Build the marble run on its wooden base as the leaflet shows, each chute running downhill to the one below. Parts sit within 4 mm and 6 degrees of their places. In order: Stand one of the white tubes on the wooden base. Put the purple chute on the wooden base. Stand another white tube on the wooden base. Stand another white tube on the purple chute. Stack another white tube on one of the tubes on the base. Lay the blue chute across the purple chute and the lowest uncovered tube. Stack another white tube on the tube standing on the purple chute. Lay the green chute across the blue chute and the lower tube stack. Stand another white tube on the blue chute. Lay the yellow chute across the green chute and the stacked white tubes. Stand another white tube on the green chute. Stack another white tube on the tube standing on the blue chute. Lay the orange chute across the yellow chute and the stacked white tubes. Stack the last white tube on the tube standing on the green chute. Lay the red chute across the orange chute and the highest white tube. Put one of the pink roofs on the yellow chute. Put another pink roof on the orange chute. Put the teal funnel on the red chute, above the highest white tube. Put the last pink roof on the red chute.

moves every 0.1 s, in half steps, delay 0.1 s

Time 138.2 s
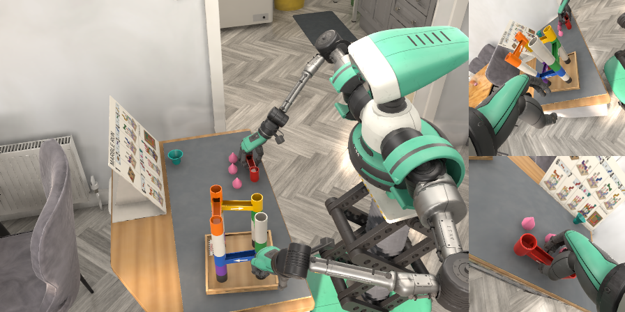C540 R503795588500600499402500481020t516529624i523564625m506564626r490541563l479539557e579702644 L513751429499600500551501414046t515484624i524423625m507423625r490460566l478461560e605704390

R500488500r500500497
R501472497l500500498
R499448485500498500500r500500497l500500498
R498428471500494500500
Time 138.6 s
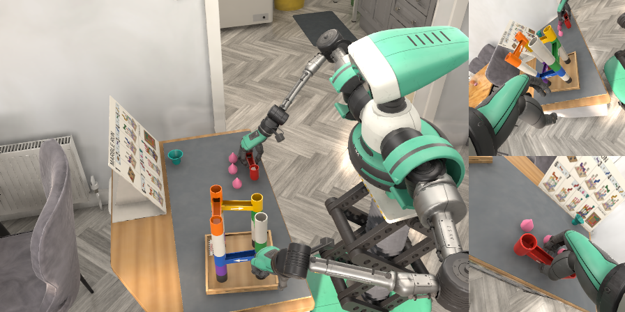C540 R503790587500600499402500480020t516529624i524564625m506564625r490540560l479540554e582701644 L513751429499600500551501414046t515484624i524423625m507423625r490460566l478461560e605704390

R495416451500484500500r500501497l500501498
R494414434500474500500
R493418420500468500500
R493422415499466498500r499501498l500501499
